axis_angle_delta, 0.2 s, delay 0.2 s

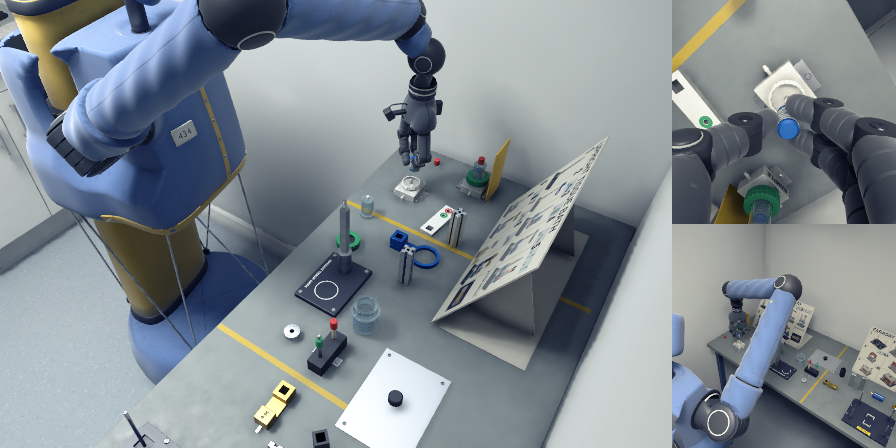R 660 157 107, -1 0 -100, -63 78 0, 6, tips 0 -16 177, 15 10 178, -15 14 178. Base. Camera 956 -851 899, -32 64 -70, 90 44 -1

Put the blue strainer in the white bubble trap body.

position: -0.1 0.0 -3.1; gripper: 0.0; thumb: 0.0 0.4 -0.1; index: 0.0 -0.1 0.0; middle: 0.0 -0.5 -0.2
base: 0.0 0.0 0.0
